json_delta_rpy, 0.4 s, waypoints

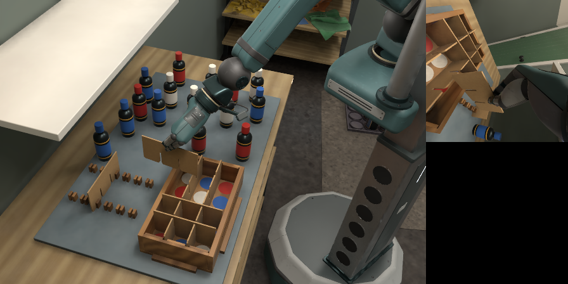R 210 666 982, 49 26 -83, -39 92 6, 0, tips 16 37 125, 17 50 125, 6 45 62. Base. Camera -409 1058 1690, 55 -47 -69, -62 -78 4

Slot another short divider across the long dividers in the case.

{"arm": {"position": {"x": -88.5, "y": -24.1, "z": 1.3}, "rotation": {"roll": 0.7, "pitch": 1.3, "yaw": 5.8}, "thumb": {"thumb_x": 1.8, "thumb_y": 11.1, "thumb_z": -3.3}, "index": {"index_x": 0.6, "index_y": -5.0, "index_z": -1.9}, "middle": {"middle_x": 0.0, "middle_y": 0.0, "middle_z": -0.1}}}
